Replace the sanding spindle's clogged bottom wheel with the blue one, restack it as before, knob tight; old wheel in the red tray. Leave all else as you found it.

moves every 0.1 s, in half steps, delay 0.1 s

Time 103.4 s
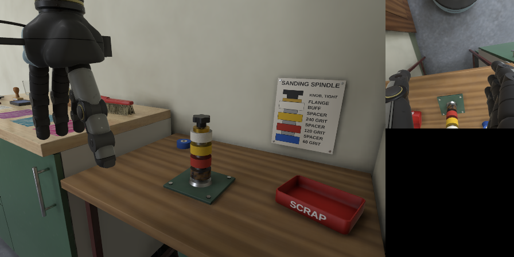C516 R455529335500600501430500571152t500408676i530590678m500590678r470590678e409377269

hold
R504496506500508500500t500503500i500497500m500497500r500497500
R509492515500522500500t500507500i500493500m500493500r500493500
R514490523500532500500t500510500i500490500m500490500r500490500
R518488527500536500500t500510499i500490499m500490499r500490499
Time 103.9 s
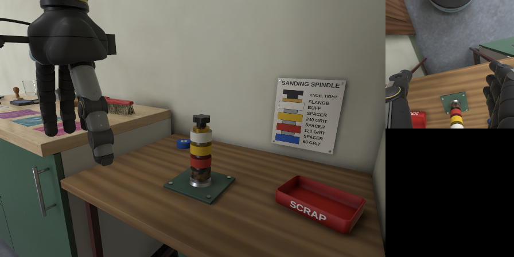C516 R457528338500600501440500580145t500414677i530583679m500583679r470583679e408377271

R518488529500538500500t500509499i500490499m500490499r500490499
R518488529500538500500t500508500i500490500m500490500r500490500
R516488527500536500500t500507500i500490500m500490500r500490500
R518488527500536500500t500507500i500489500m500489500r500489500
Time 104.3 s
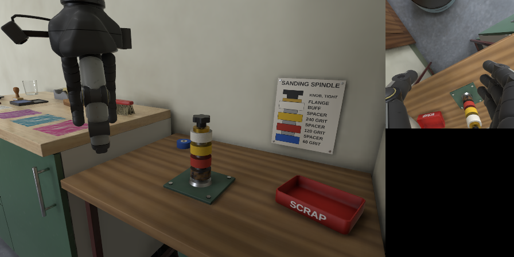C516 R461525344500600501464500593122t500424676i530570678m500570678r470570678e408379276

R518488527500536500500t500507500i500489500m500489500r500489500
R516488527500536500500t500507499i500488500m500488500r500488500
R516488527500538500500t500508499i500488500m500488500r500488500
R516488527500538500500t500509499i500488500m500488500r500488500
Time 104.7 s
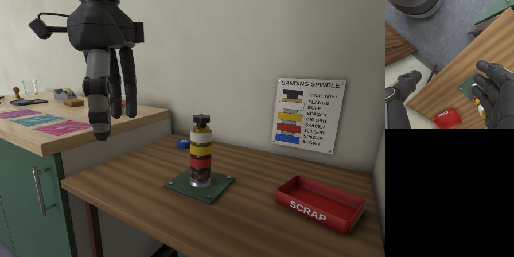C516 R464523350500600500491500600100t500433676i530556678m500556678r470556678e408380281

R518488527500536498500t500509500i500489500m500489500r500489500
R518488529500536500500t500510500i500489500m500489500r500489500
R518488527500536500500t500511500i500495500m500495500r500495500
R518488527500536500500t500511500i500495500m500495500r500495500
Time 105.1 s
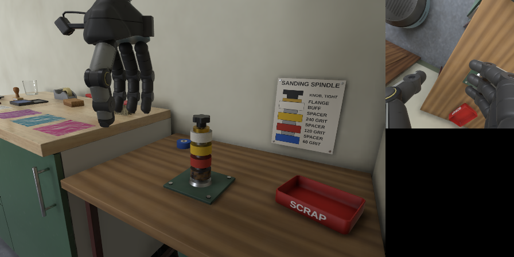C516 R468520356500600500519500598078t500443676i530544678m500544678r470544678e407382286

R516486527500538500500t500510500i500496500m500496500r500496500
R516488527500538500500t500511500i500496500m500496500r500496500
R518490525500536500500t500503500i500498500m500498500r500498500
R516490525500532498500t500511499i500493499m500493499r500493499
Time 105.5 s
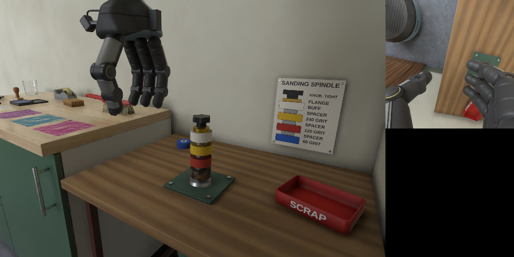C516 R472518361499600500545500589063t500454676i530540678m500540678r470540678e407384290

R511490517500522498500t500502500i500499500m500499500r500499500
R505496508500510500500t500501500
Rt500501500
R500500500
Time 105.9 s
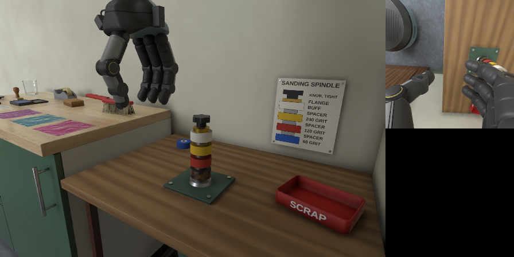C516 R474517363500600500554500584059t500457676i530539678m500539678r470539678e407385292

hold
hold
B501500500
B509500500
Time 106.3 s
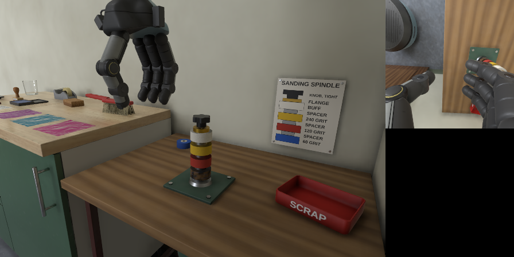C516 R474516364500600500554500584058t500458675i530539678m500539678r470539678e407385293

B523500500
B538500500
B549500500
B557500500
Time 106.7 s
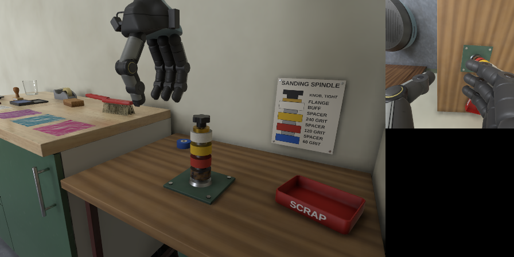C516 R484516374500600500554500584058t500458675i530539678m500539678r470539678e417385302

B559500500
B557500500
B550500500
B540500500
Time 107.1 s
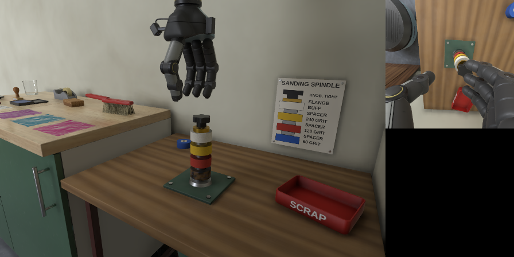C516 R501517391500600500554500584058t500458675i530539678m500539678r470539678e434385319

B526500500
hold
hold
hold
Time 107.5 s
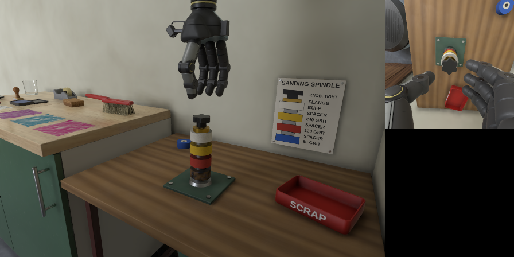C516 R505516395500600500554500584058t500458675i530539678m500539678r470539678e439385324

hold
R502504502
R500514498
R502532498
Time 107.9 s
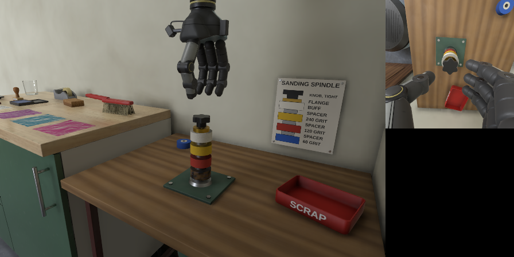C516 R505517395500600500554500584058t500458675i530539678m500539678r470539678e439386324

R504550500
R504556500
R502554500
R500548500
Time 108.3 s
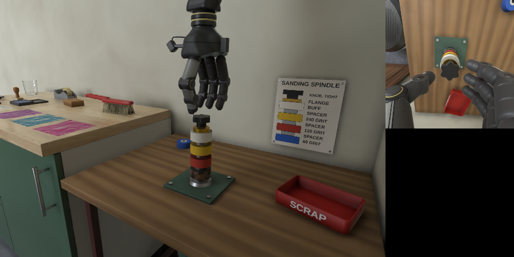C516 R506529395500600500554500584058t500458675i530539678m500539678r470539678e443390328

R500536500
R500526498
R500514498
hold
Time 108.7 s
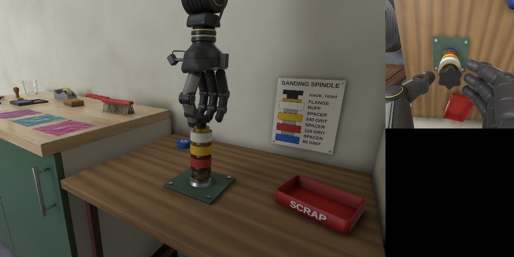C516 R506535395500600500554500584058t500458675i530539678m500539678r470539678e445393329

hold
hold
R500498500500502500500t500503500i500497500m500497500r500497500
Rt500506500i500493500m500493500r500493500
Rt500510500i500490500m500490500r500490500
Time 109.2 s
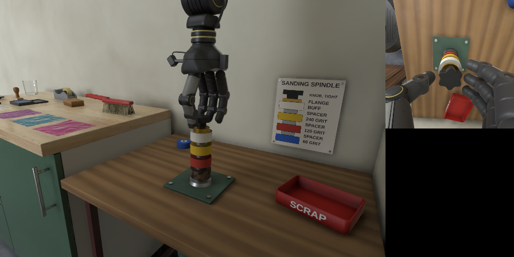C516 R506535395500600500555500584053t500460676i530537678m500537678r470537678e444393329

Rt500511500i500489500m500489500r500489500
Rt500501500i500499500m500499500r500499500
Rt500504499i500499499m500498499r500499499
Rt500513495i500495498m500492497r500495498
Rt500524491i500489496m500486496r500489496
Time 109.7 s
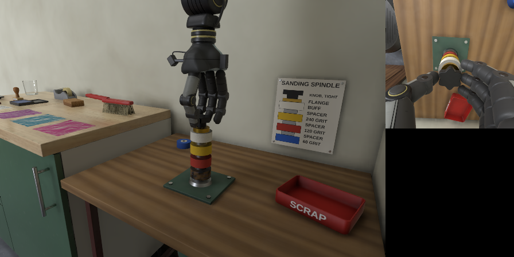C516 R506535395500600500555500584041t500467675i530529678m500532678r470529678e444393329

R500498500500486500500t500523492i500490497m500486496r500490497
R500498502500462500500t500524492i500490498m500482496r500490498
R502498502500438500500m500480495
R504498504500420500500i500495500m500478495r500495500
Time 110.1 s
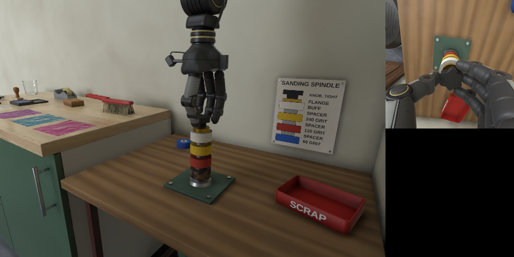C516 R506535394500600500539500592037t500472674i530517674m500533678r470517674e446393327

R504498504500416500500
R504498504500424500500t500520493i500499500r500499500
R502498504500446500500t500518494i500501500m500479495r500501500
R502498504500474500500t500516495m500480495r500502501
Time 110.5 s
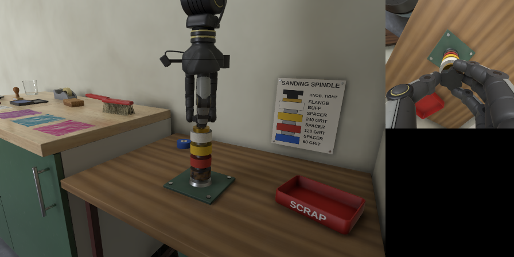C516 R506535394500600500486500599037t500473674i530515675m500533678r470514674e451394322

Rt500515495i500502500m500481495r500503501
Rt500514496i500502501r500503501
Rt500513496i500502501m500482496
Rt500507498i500501500m500491498r500501500
R500500506t500501500i500499499m500500501r500499500
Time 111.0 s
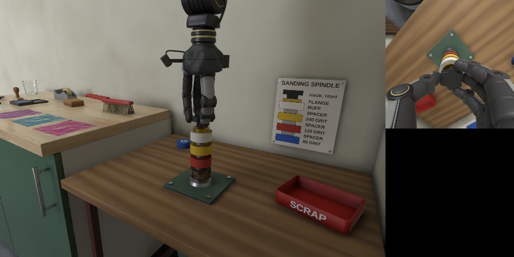C516 R506535394500600500480500598038t500472675i530517675m500533679r470517675e451394322

R499500508t500500499i500499499m500501500
R499500510t500500499i500501500m500501500r500500499
R497502514t500501499m500501499r500501500
R495502518t500501499i500502500m500502499r500502500
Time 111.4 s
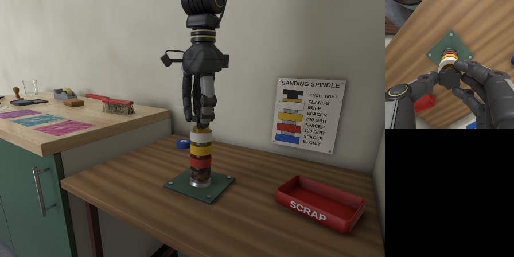C516 R506535396500600500480500598044t500466675i530517675m500534679r470517675e451394323

R502502522500502500500t500499500i500506501m500505500r500506501
R514502525500508500500t500496500i500515502m500508500r500515502
R528504534502514500500t500495500i500518503m500509500r500519503
R539504543502520500500t500497499i500515502m500505500r500516502
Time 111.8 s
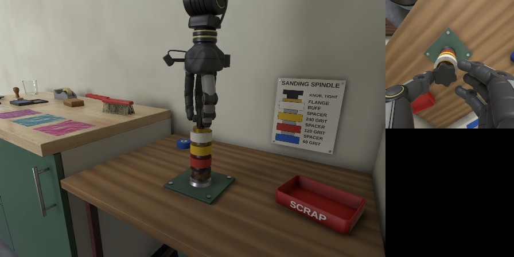C516 R509535400500600500485500599062t500456676i530530677m500541678r470530677e453397326

R534502552502526500500i500509501m500501500
R516500555500528500500i500505501m500499500
R496498552500528498500t500504500m500498500
R475500544500528498500t500505500m500497500r500501500
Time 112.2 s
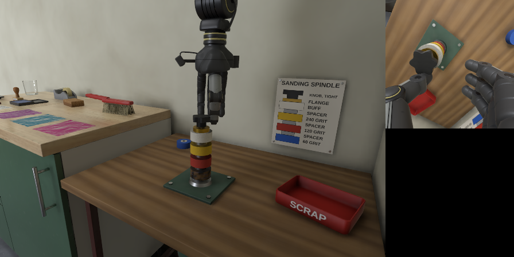C516 R514535410500600500504500600064t500454675i530539678m500542678r470538678e454403333

R456500529502530500500t500504500
R448500506500530500500
R455500483500530500500t500497501
R465502464500530500500t500496501
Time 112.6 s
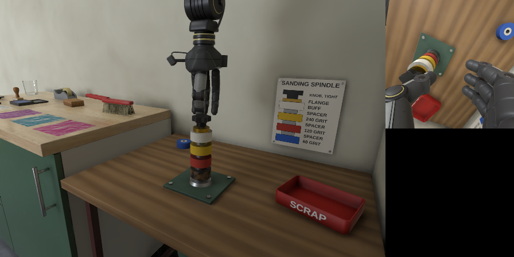C516 R505534413500600500524500597055t500462675i530539678m500540678r470539678e448401337

R483500451500528500500t500494501
R502500440500528500500t500493501
R526500440500528500500t500493501
R548500445500528500500t500494501
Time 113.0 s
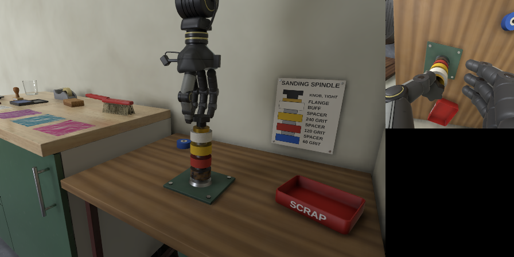C516 R503535403500600500544500590061t500456676i530539678m500540678r470539678e445395333

R566500461500526500500
R569500481500526500500
R564498504500526498500t500504500
R554500522500528498500t500506500
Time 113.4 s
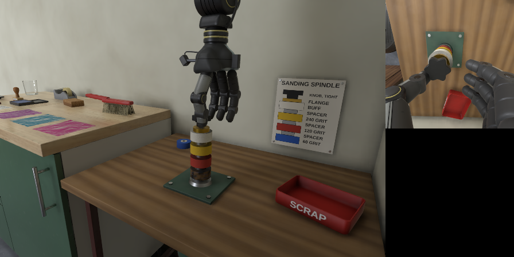C516 R517535397500600500561500579066t500451677i530539678m500540678r470539678e449398332

R537500538500528498500t500507499
R517500547500528500500t500508499
R493500551500528500500t500507499
R469500544500528498500
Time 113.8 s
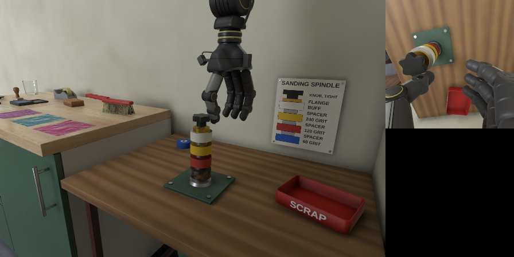C516 R522534405499600500576501565056t500460675i530539678m500540678r470539678e451404338

R456500527500528498500
R452500503500530498500t500497501
R455500481502530500500t500495501
R459500461502528500500t500493501
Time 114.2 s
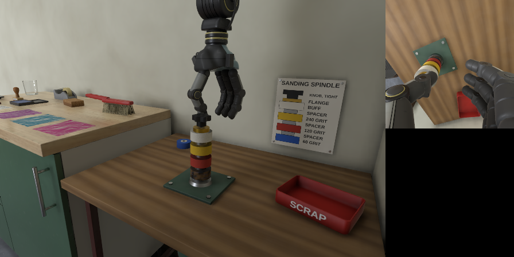C516 R513534408500600500588500548054t500463675i530539678m500540678r470539678e444401341

R474500444500528500500t500493501
R493500432498528500500t500493501
R517500429498526500500t500496500
R538500433500526500500
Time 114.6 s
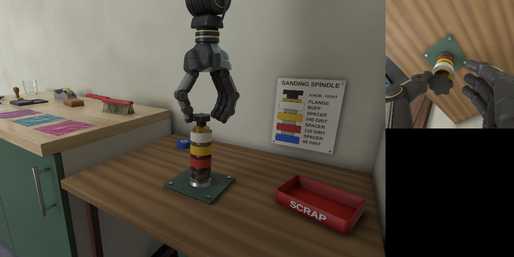C516 R510534396500600500596500529064t500452677i530539678m500540678r470539678e440395336

R549498453500526500500
R554498472500528500500t500505499
R554500496500528500500t500507499
R549500517500528498500t500508499
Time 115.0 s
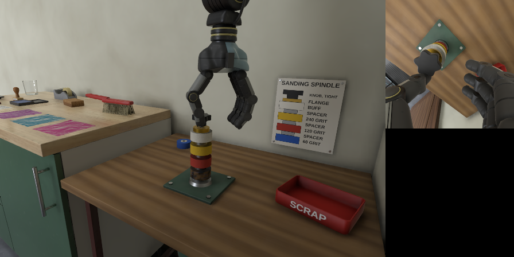C516 R520534388499600500599500510065t500451676i530539678m500540678r470539678e444397335

R533500538500528498500t500508499
R512500551500530500500t500505500
R489500551500530500500t500501500
R471500542498530498500t500498501
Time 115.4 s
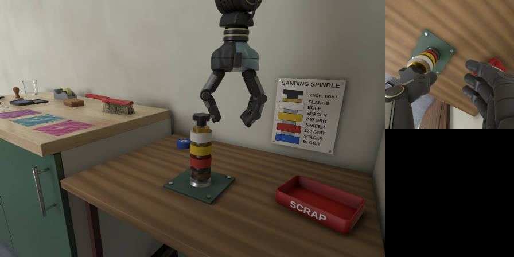C516 R524534397499600500599501490054t500463675i530539678m500540678r470539678e445402341

R455500523498528498500t500496501
R446502504500528498500t500494501
R445502482500528500500t500493501
R447500460500528500500t500492501
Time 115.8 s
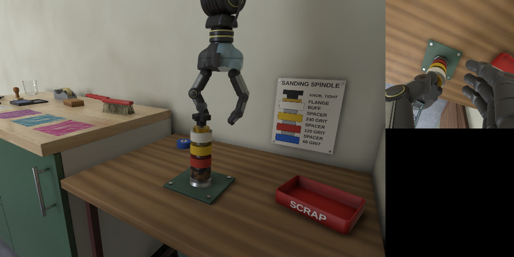C516 R515534400500600500595500469056t500460675i530539678m500540678r470539678e437399344

R458500439498526500500t500494501
R479498429500526500500t500498500
R499500432500526500500
R518500439498528500500t500503500
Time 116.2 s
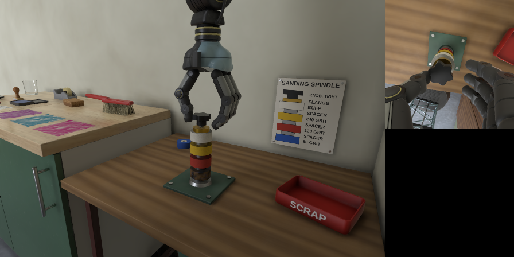C516 R509534387500600501587500451065t500451676i530539678m500540678r470539678e433392339

R535498454498528500500t500505500
R546498473500528500500t500507500
R552498496500528500500t500508499
R550498525500530500500t500508499
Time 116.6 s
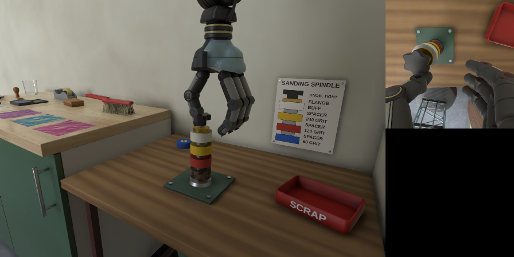C516 R516533379500600500576500435059t500458676i530539678m500540678r470539678e436393338

R531502542498532500500
R511502547500532498500t500499500
R491500547500530498500t500496501
R469500544500528500500t500494501
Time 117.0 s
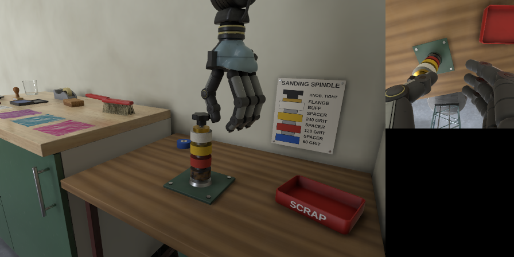C516 R520533388500600500560501420053t500463675i530539678m500540678r470539678e436398344

R450500531498528500500t500493501
R435502514498526498500t500492501
R431502495498524500500t500493501
R440498478500520500500
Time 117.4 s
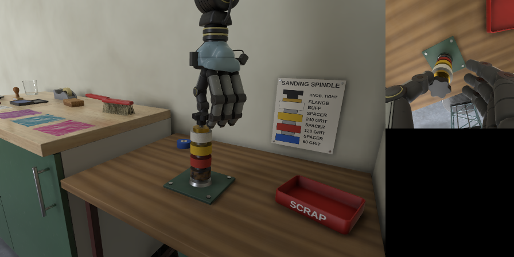C516 R509534393500600500543500410062t500454676i530539678m500540678r470539678e427396348

R467498488500514500500
R491498521t500502500
R505498538t500503500
Rt500504500
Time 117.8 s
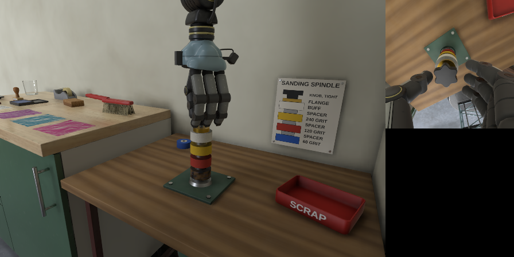C516 R506533395500600500537500407062t500454676i530539678m500540678r470539678e424395349

R502498504500500500500t500504500
hold
hold
R500502498500490500500t500503500i500496500m500496500r500497501
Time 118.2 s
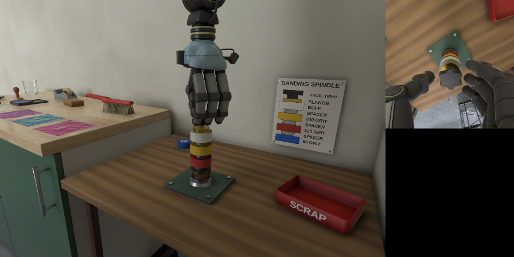C516 R506533396500600500537500407059t500457676i530539678m500540678r470539678e424396349

R500502498500480500500t500507500i500493500m500493500r500494501
R500500498500484500500t500510499i500490500m500490500r500490500
R500500500t500512500i500489500m500489500r500489500
Rt500512500i500488500m500488500r500488500
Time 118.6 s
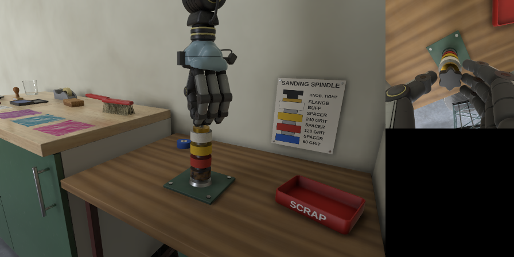C516 R506533395500600500546500411043t500466676i530530678m500532679r470530678e425395348

Rt500511500i500494500m500500499r500494500
Rt500500499i500494500r500494500
Rt500505498i500499499m500494498r500499499
Rt500509497i500497499m500488498r500497499
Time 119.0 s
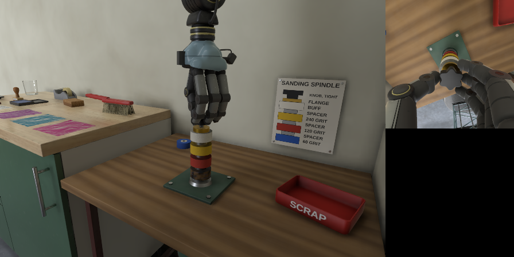C516 R506533396500600500546500411040t500469676i530522678m500533678r470522678e425396348

R500500498500496500500t500514496i500496498m500487498r500495498
R500498498500472500500t500515495i500496498m500487497
R500498498502444500500i500496499
R500498496502420502500m500486497
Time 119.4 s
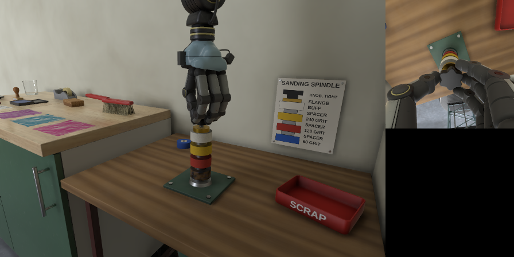C516 R506533396500600500563500422038t500471676i530518676m500532679r470518676e427395346

R500498496500406502500
R502498498500400500500
R502498496502398500500
R504498498502398502500
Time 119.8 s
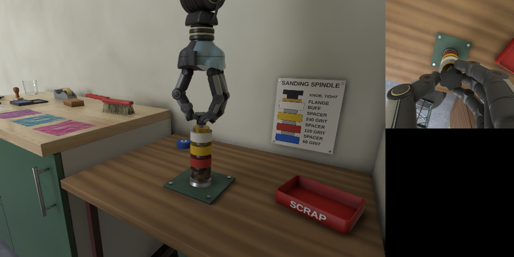C516 R505533395501600500598499483038t500471676i530517676m500532679r470518676e433393340

R504498498500400502500
R504498498500400502500
R504498498500400502500
R504498500500400502500
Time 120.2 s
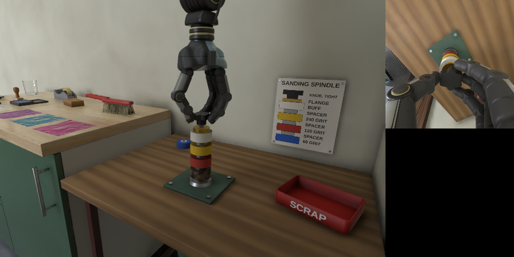C516 R505533395500600500585500553038t500471676i530517676m500532679r470518676e440392333

R504498500500398502500
R504498500500398502500
R504498502500400502500
R504498502500400502500
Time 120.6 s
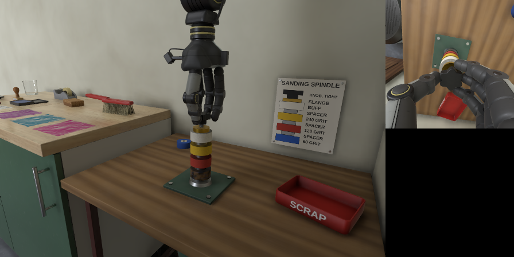C516 R506533395500600500526500596038t500472675i530517676m500533679r470518676e446392326

R502498502500400502500
R502496502502400502500
R502494502502402500500
R500492502500412500500
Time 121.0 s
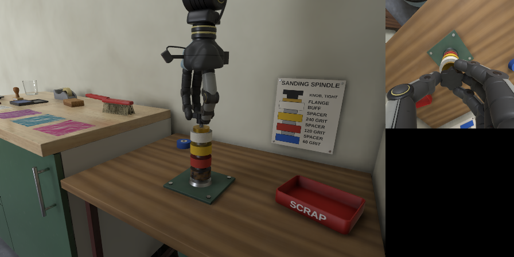C516 R506532395500600500455500589038t500472675i530517676m500533680r470518676e453393319

R500492502500428500500t500511497m500483496
R500496502500458502500
hold
R500500500500498500500
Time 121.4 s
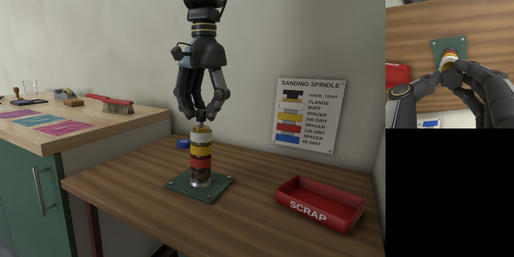C516 R506531395500600500427500569038t500473675i530517676m500534680r470518676e456394316

hold
R500494498
R500478498
R502462494
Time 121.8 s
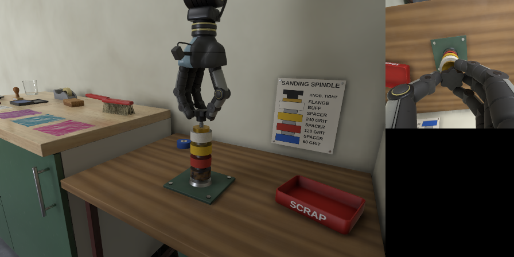C516 R506529395500600500427500568038t500473675i530517676m500534680r470518676e455393316

R511464479500498500500
R521484462500496500500
R532518444500494500500
R539548429500492500500
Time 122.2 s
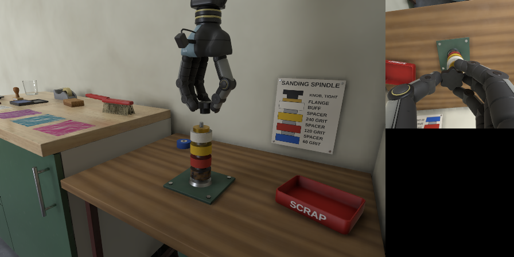C516 R510526388500600500425500566038t500473675i530517676m500534680r470518676e455391310

R545564421500492500500
R547566419502492500500
R545566419502490498500
R543568419500490498500
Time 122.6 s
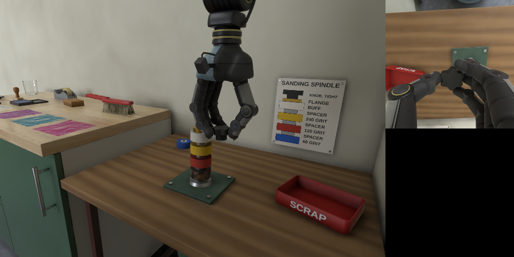C516 R520540370501600501421500561038t500473675i530517676m500534680r470518676e463395303

R543572423500492498500
R537580429500492500500
R530590444
R521598462500496498500
